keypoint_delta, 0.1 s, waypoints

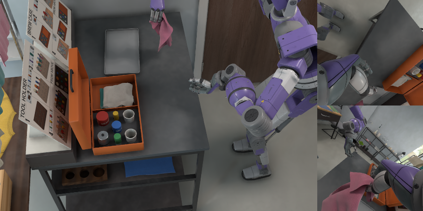R -26 1434 1525, -12 99 -11, 8 -10 -99, 0, tips 15 37 126, 22 50 126, 2 48 126, -13 47 122. L 128 1584 1258, -95 11 29, -13 -99 -5, 40, tips 15 -19 124, 21 -74 125, 4 -75 125, -12 -75 122. Base. Camera 2507, -1 81 58, 100 2 0

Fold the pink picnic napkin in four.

R499462456505500491504498491t504533485i497481491m502490495r500501500 L515529499515445503489454508t500500500i500500500m500500500r500501500 B500500500
